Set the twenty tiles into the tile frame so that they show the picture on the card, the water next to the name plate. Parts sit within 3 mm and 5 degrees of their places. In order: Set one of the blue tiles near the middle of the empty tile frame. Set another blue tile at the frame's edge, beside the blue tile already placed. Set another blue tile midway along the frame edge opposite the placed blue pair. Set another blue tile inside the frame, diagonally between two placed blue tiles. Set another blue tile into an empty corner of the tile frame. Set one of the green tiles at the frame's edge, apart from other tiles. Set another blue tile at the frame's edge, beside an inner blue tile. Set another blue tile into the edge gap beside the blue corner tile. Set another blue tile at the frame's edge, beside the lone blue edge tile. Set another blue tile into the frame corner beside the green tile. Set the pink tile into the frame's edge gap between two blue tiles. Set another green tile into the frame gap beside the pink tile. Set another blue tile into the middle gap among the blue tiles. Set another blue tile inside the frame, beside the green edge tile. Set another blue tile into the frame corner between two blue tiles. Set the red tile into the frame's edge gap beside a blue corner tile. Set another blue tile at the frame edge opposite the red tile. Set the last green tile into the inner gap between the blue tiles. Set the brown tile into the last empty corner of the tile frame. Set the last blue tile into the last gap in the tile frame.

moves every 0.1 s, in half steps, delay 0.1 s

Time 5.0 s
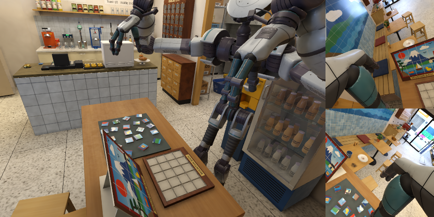C528 R457537482499600499425499434119t521486652i530630654m506630655e473545595 L556539357500600499575501566119t522514652i530370654m506370654e666553357

hold
hold
hold
hold
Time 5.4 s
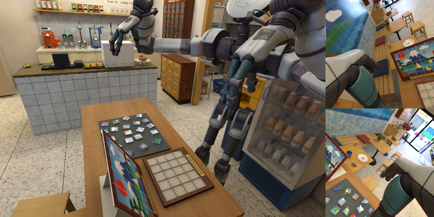C528 R455538480500600500425500434119t521486652i530630654m506630655e473545595 L554541355500600500575500566119t522514652i530370654m506370654e665554357

hold
hold
Ri499500500m500494500
Ri496500500m500465495
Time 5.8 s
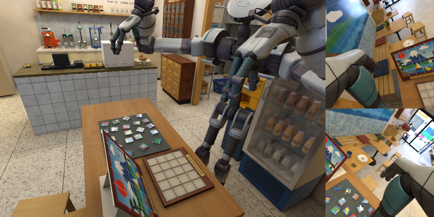C528 R456538481500600499425499434119t521486652i530630654m506629654e473545595 L554540356500600499575500566119t522514652i530370654m506370654e666554357

Ri494500499m501435470
Ri493500499m502437449
Rm503463447
hold
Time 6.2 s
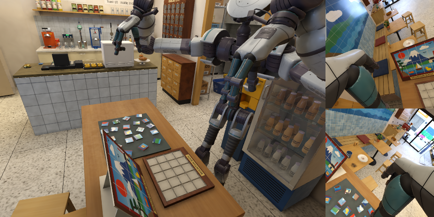C528 R456537481500600499425499434087t521486652i522629653m508557606e473545595 L555540356500600499575500566119t522514652i530370654m506370654e665553357

hold
Rm500499496
hold
hold
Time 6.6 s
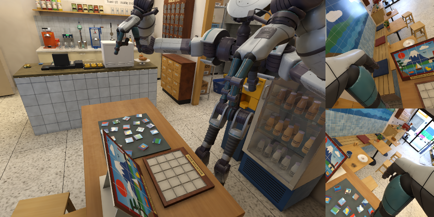C528 R456538480500600499425499434086t521486652i522630653m508555593e473545595 L554540356500600500575500566119t522514652i530370654m506370654e665554357

hold
hold
hold
hold
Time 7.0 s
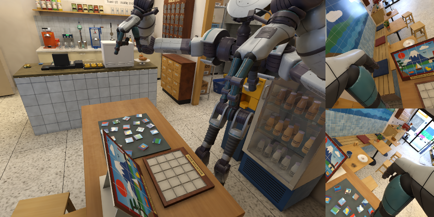C528 R456538481500600499425499434086t521486652i522630653m508554593e473545595 L554540356500600500575500566119t522514652i530370654m506370654e666554357

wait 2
R500512503500502500500t500502501i500491502
R502530504503504500500t500505501i500487502
R503558510503508500500t500508501i500486501
R504580512500512500500t500511501i500489500
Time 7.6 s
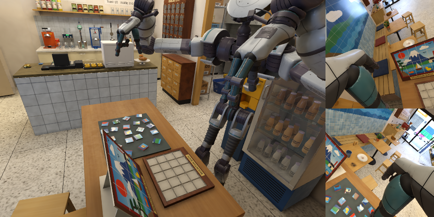C528 R456542481500600500423500436078t522489652i522619654m508554593e474547597 L555540356500600500575500566119t522514652i530370654m506370654e666554357

R505604518498516499500t500512501i500490500
R507620522500518500500i500490498
R508630523500518500500t500505499i500489493
R508632520499518502500t500506499i502489487
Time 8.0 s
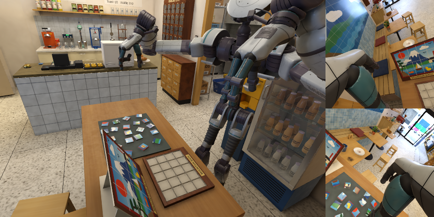C528 R457565485500600501416501445057t522502654i522604653m508554593e479553608 L554540356500600500575500566119t522514652i530370654m506370654e666554357

R508630520500518500500t500509500i503491484
R508630520500518500500t500508498i501497492
R506630519500518500500t501510492i501497494
R505632521499518502500t502511483
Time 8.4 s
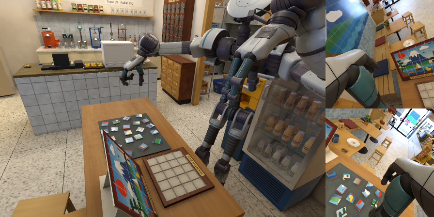C528 R459594489500600500410500457042t522512653i524594638m508554593e484558616 L554540356500600500575500566119t522514652i530370654m506370654e666554357

R506630519499518502500t502511484i499500500
R508630520500516500500t500508498i501495498m500500499
R506630519500516500500t499497503i500500499m500500501e510530503
R506630519500518500500t500500495m500500501
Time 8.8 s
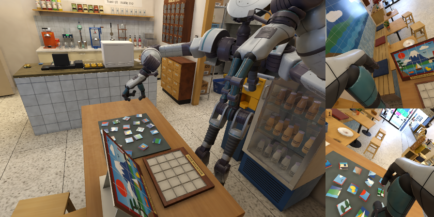C528 R460622494501600500405501469028t524524640i525590635m508554592e487564618 L554540356500600499575500566119t522514652i530370654m506370654e666553357

R507626517499518502500t501500492
R507620517499516502500
R505596513500512500500
R502574511502510501500
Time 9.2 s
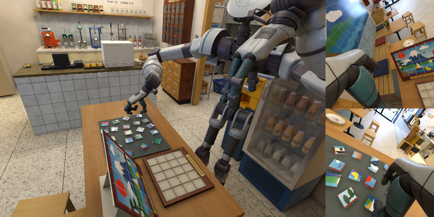C528 R461650498501600500402501482029t524524634i525592635m508554593e489573616 L554540356500600499575500566119t522514652i530370654m506370654e666553357

R501546506
R503526502500502500500
R500510503
hold
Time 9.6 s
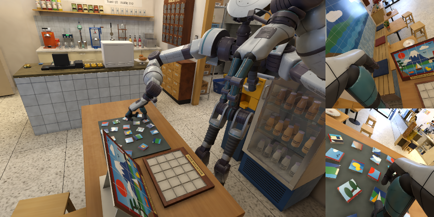C528 R461657499501600500401501484029t524524634i524592635m508554593e490576616 L554540356500600499575500566119t522514652i530370654m506370654e666553357

R500500500
hold
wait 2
R499502502500502500500
R496506502
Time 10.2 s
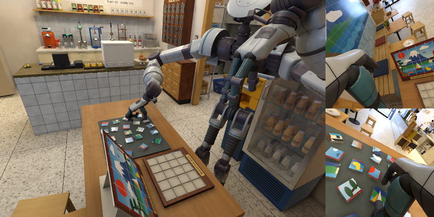C528 R461658499500600500401500485029t524524634i524592635m508554593e490576616 L554540356500600500575500566119t522514652i530370654m506370654e666553357

R496510502
R496510502500502500500
R499510502
R500512500
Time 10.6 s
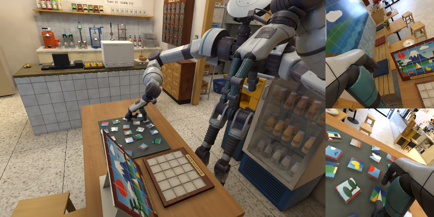C528 R460660499500600500401501486029t524524634i524592635m508554593e490577615 L554540356500600500575500566119t522514652i530370654m506370654e666553357

R500512500
R500510500
R500510500
R500510500
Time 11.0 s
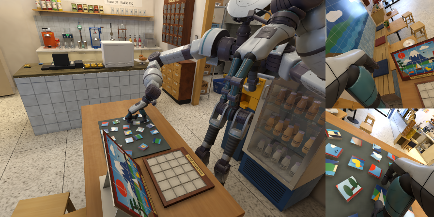C528 R460662499501600500401501486029t524524634i524592635m508554593e490578615 L554540356500600499575500566119t522514652i530370654m506370654e666553357

R500508500
R500506500
R500506500
R500506500
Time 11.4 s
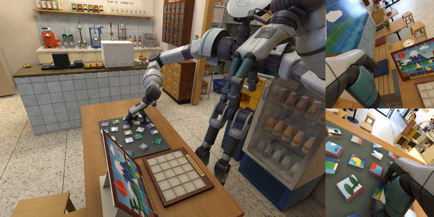C528 R460664499500600500401500486029t524524634i524592635m508554593e490579615 L554540356500600499575500566119t522514652i530370654m506370654e666553357

R500506500
R500500500
hold
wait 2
Rt500501499
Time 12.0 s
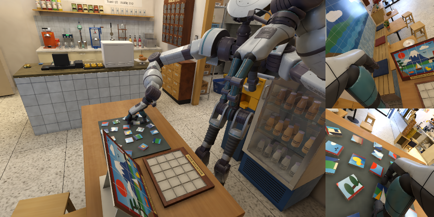C528 R460664499501600500401501486028t524525633i524592635m508554593e490579615 L554540356500600500575500566119t522514652i530370654m506370654e666553357

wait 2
R500496500t500503500i501496500
R499492502499500502500t500505500i501495500
R499492502
Rt500504500i500495500
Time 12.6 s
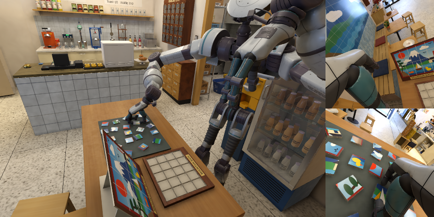C528 R460663500500600500401500486023t524528633i525588635m508554593e490578615 L554540356500600500575500566119t522514652i530370654m506370654e666553357

Rt500499500i500499500
Rt500503499i500495498m500500497
Rt501508497i502491496m500499496
Rt501512497i502488496
